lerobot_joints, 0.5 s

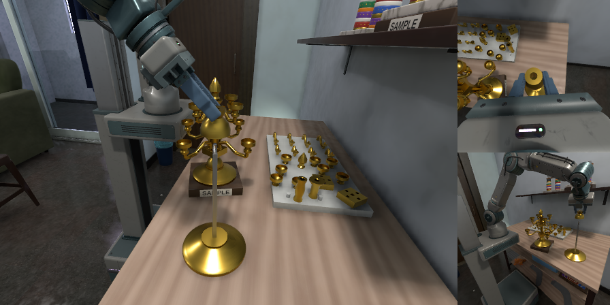R joints 64 34 -14 82 51 70 -106, 371 -523 336, 63 11 -77, 18 -98 0, 35. Torso joints 577. Base. Camera 439 -885 439, -9 89 -45, 99 12 3
{"j1.pos": 63.9, "j2.pos": 34.1, "j3.pos": -13.6, "j4.pos": 81.9, "j5.pos": 51.5, "j6.pos": 70.4, "j7.pos": -106.2, "grip.pos": 32, "t1.pos": 576.6, "forward.pos": 0.0, "left.pos": 0.0, "turn_left.pos": 0.0}

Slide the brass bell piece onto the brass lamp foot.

{"j1.pos": 64.0, "j2.pos": 34.7, "j3.pos": -13.3, "j4.pos": 83.2, "j5.pos": 52.1, "j6.pos": 68.7, "j7.pos": -107.3, "grip.pos": 23, "t1.pos": 576.7, "forward.pos": 0.0, "left.pos": 0.0, "turn_left.pos": 0.0}
